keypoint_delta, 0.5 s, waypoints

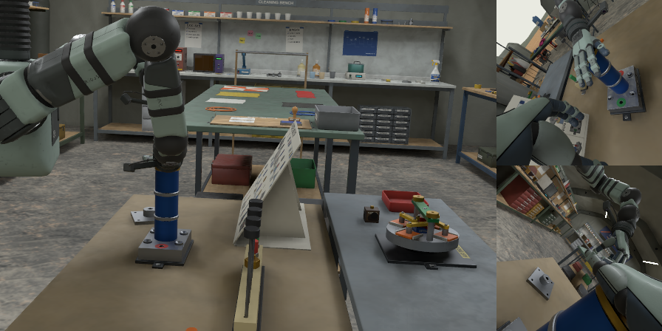R -193 340 1347, -8 89 44, -16 -45 88, 25, tips 46 87 62, 22 120 81, 4 128 85, -14 121 82. L -196 290 1507, 0 100 0, -66 0 75, 61, tips 13 -2 105, 20 -76 105, 6 -76 106, -9 -34 56. Base. Camera 502, 1 21 98, 100 -4 0

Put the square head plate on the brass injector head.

R522438486500506475514519472t500500500i500500500m500500500r500500500 L467582539513500492488500507t500489500i499507500m500507499r501500500 B500500500
